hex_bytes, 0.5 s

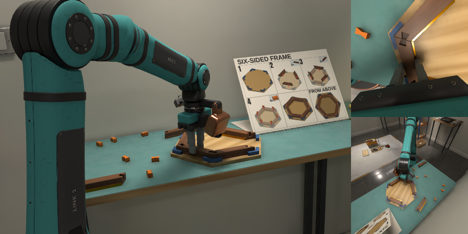R 40 417 1157, 0 100 0, 67 0 74, 29. Camera 455, -2 26 96, 100 6 0

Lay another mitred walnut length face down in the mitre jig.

80080280A7F77FD7F89E9
